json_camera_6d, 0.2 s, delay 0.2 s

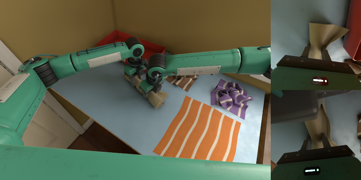R 69 17 670, -6 51 86, 79 -50 36, 38. L 8 -45 716, 6 65 76, 79 -49 36, 37. Base. Head 4 54. Camera 572, 0 -58 -81
{"right": {"position": [0.069, 0.017, 0.670], "rotation": [-0.609, -0.701, 0.371, 0.791, -0.499, 0.355], "gripper": 0.038}, "left": {"position": [0.008, -0.045, 0.716], "rotation": [-0.607, -0.577, 0.546, 0.793, -0.492, 0.361], "gripper": 0.037}, "base": [0.000, 0.000, 0.000], "head": [0.071, 0.942]}

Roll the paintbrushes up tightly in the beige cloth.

{"right": {"position": [0.069, 0.017, 0.670], "rotation": [-0.609, -0.700, 0.373, 0.791, -0.498, 0.356], "gripper": 0.035}, "left": {"position": [0.008, -0.045, 0.716], "rotation": [-0.607, -0.577, 0.547, 0.793, -0.491, 0.361], "gripper": 0.033}, "base": [0.000, 0.000, 0.000], "head": [0.072, 0.942]}
